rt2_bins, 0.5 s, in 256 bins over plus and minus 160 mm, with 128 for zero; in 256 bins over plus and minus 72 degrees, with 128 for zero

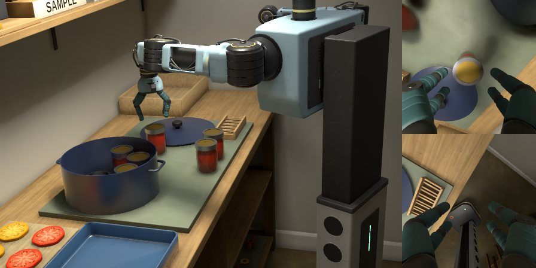R 449 -393 209, 0 0 -100, -55 -84 0, 60, tips 18 -38 131, 19 38 131, -19 39 131, -19 -38 131. L 597 80 165, 0 0 -100, 58 81 0, 67, tips 19 42 131, 19 -42 131, -19 -42 131, -19 42 131. Base. Camera -730 1251 777, 64 -68 -37, -74 -67 -6

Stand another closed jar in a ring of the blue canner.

0 128 128 128 128 128 128 118 128 128 128 128 128 128 128 128 128 128 128 128 130 126 94 128 128 128 101 128 128 128 128 128 128 128 128 128 128 128 128 128 128 128
